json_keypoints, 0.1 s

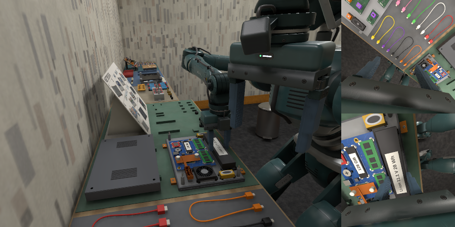R 341 5 46, 0 0 -100, -100 1 0, 41. L 398 326 266, 0 0 -100, 49 -87 0, 90. Base. Camera 570 576 407, -12 -92 -37, -99 15 -5
{"right": {"points": [341.0, 5.1, 165.5, 371.7, 4.9, 45.6, 310.7, 5.3, 45.5]}, "left": {"points": [398.2, 326.2, 385.7, 425.2, 278.0, 265.8, 371.3, 373.9, 265.5]}, "base": [0.0, 0.0, 0.000]}

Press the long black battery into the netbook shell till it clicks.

{"right": {"points": [340.6, 4.4, 165.6, 366.9, 4.7, 45.7, 315.4, 4.8, 45.5]}, "left": {"points": [397.9, 326.3, 386.0, 425.0, 278.0, 266.2, 371.1, 373.9, 265.8]}, "base": [0.1, 0.1, 0.000]}
